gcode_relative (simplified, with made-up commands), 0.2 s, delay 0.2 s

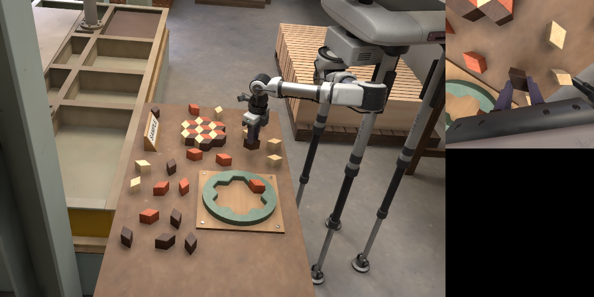R 595 138 90, 0 1 -100, -79 -61 0, 30. Base. Camera 1164 1357 1020, -28 -75 -59, -95 29 9

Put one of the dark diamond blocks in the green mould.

G91 G1 X10.1 Y41.7 Z3.3 A-0.2 B0.0 C6.3 S0.3
